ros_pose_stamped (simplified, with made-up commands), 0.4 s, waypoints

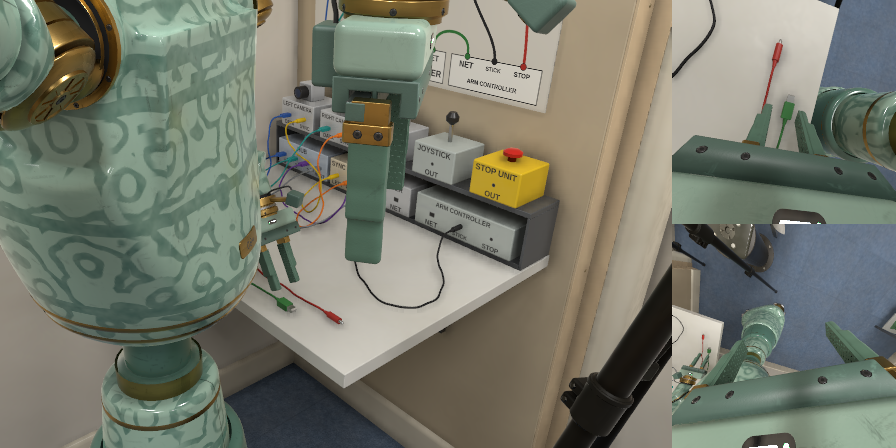R 349 -298 451, 0 0 -100, 0 -100 0, 110. L 124 239 49, 41 -26 -87, -53 -85 1, 33. Base. Camera 393 -671 611, -17 89 -43, 98 21 4
right_pose: {position: {x: 0.3489, y: -0.2976, z: 0.4513}, orientation: {x: 1.000, y: 0.000, z: 0.001, w: 0.001}}
right_gripper: {position: 0.1100}
left_pose: {position: {x: 0.1238, y: 0.2395, z: 0.0490}, orientation: {x: 0.930, y: -0.264, z: 0.244, w: 0.073}}
left_gripper: {position: 0.0334}
base: {forward: 0.0000, left: 0.0000, turn_left: 0.000}

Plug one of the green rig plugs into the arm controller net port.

right_pose: {position: {x: 0.3490, y: -0.2977, z: 0.4513}, orientation: {x: 1.000, y: 0.000, z: 0.001, w: 0.001}}
left_pose: {position: {x: 0.1174, y: 0.2330, z: 0.0334}, orientation: {x: 0.921, y: -0.291, z: 0.247, w: 0.083}}
base: {forward: 0.0001, left: 0.0001, turn_left: 0.000}
